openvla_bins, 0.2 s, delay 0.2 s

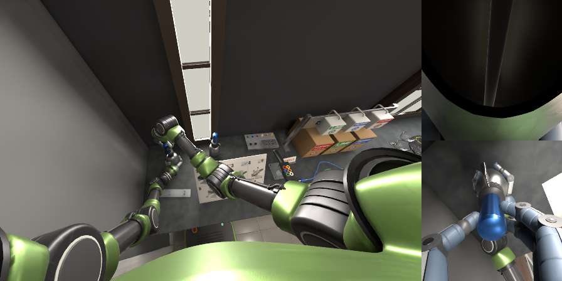R -264 35 833, 0 55 83, 95 25 -17, 21, tips 0 -21 144, 12 18 146, -12 16 145. L -263 120 1027, -1 -69 72, 100 0 1, 37, tips 0 29 143, 12 -26 144, -12 -26 144. Base. Camera 974, 0 -55 -84

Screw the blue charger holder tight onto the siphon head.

128 128 128 128 142 148 12 128 123 131 128 132 130 128 132 130 128 128 128 128 128 128 46 128 128 128 128 128 128 128 128 128 128 128 128
